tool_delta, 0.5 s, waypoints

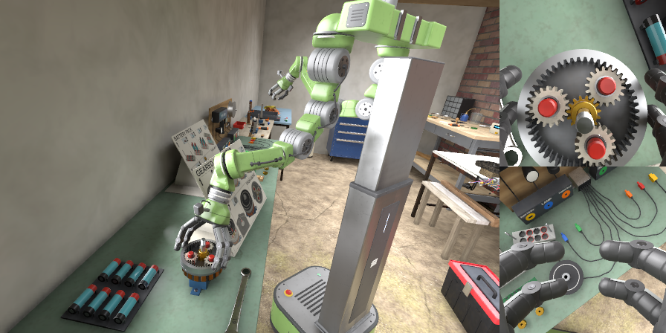R 162 165 1609, -45 78 43, 69 -1 73, 27, tips 18 -21 131, 18 21 130, -18 21 131, -18 -22 131. L -97 477 558, -25 87 -42, -87 0 50, 108, tips 19 62 147, 18 -62 147, -18 -67 145, -18 68 145. Base. Camera 564, 3 36 93, 100 -8 0

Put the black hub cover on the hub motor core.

R500500500500500500501t500500500i500500500m500500499r500500500 L500500501500500500518t500510501i500488500m500493501r500507502 B500500500
